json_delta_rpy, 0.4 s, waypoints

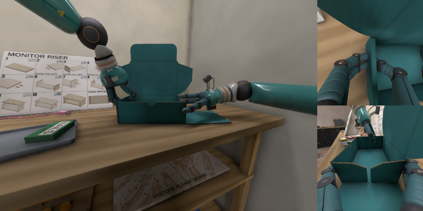R 573 -100 50, 4 98 -22, 100 -4 1, 126, tips 0 -85 140, 12 79 143, -12 78 144. L 605 102 47, 40 -23 -89, -14 -97 18, 4, tips 0 11 143, 12 -10 145, -12 -10 144. Base. Head -3 13. Camera 188 -4 136, 97 -5 -23, -5 -100 0

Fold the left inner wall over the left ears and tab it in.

{"right": {"position": {"x": 0.0, "y": -0.9, "z": -0.1}, "rotation": {"roll": 0.0, "pitch": 0.0, "yaw": -0.1}, "thumb": {"thumb_x": 0.0, "thumb_y": 4.3, "thumb_z": 2.3}, "index": {"index_x": 0.0, "index_y": -2.0, "index_z": 1.5}, "middle": {"middle_x": 0.0, "middle_y": -3.5, "middle_z": 1.5}}, "left": {"position": {"x": 0.4, "y": -2.3, "z": -7.0}, "rotation": {"roll": 8.8, "pitch": -1.1, "yaw": 3.9}, "grip": 0.00, "thumb": {"thumb_x": 0.0, "thumb_y": -9.9, "thumb_z": -4.0}, "index": {"index_x": 0.0, "index_y": 8.2, "index_z": -2.9}, "middle": {"middle_x": 0.0, "middle_y": 6.3, "middle_z": -1.9}}, "base": {"forward": 0.0, "left": -0.1, "turn_left": 0.0}}
